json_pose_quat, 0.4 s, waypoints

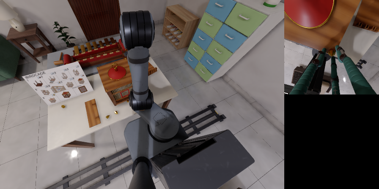R 464 -21 284, 0 0 -100, 92 -39 0, 40. Base. Camera 1 142 873, 45 -20 -87, -41 -91 0
{"arm": {"position": [0.464, -0.021, 0.284], "rotation": [0.002, -0.835, -0.550, 0.000], "gripper": 0.040}, "base": [0.000, 0.000, 0.000]}

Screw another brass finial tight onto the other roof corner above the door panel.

{"arm": {"position": [0.463, -0.021, 0.291], "rotation": [0.003, -0.835, -0.550, -0.001]}}
